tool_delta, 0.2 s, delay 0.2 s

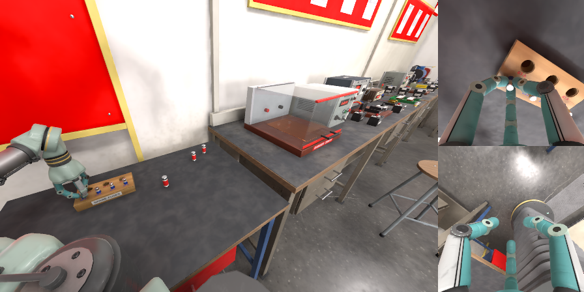R 417 347 69, 1 100 0, -67 0 -75, 50, tips 0 -33 146, 29 16 147, -28 17 147. L -525 453 406, 0 100 0, -4 0 100, 8, tips 0 11 145, 11 -7 146, -10 -6 146. Base. Head 40 30. Camera 1307, 0 51 86, 100 0 0

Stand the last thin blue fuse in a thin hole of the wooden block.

R500500500500500500501t500500500i500500499m499500499 L500499500500500500492t500494497i489505495m511505495 B500500500
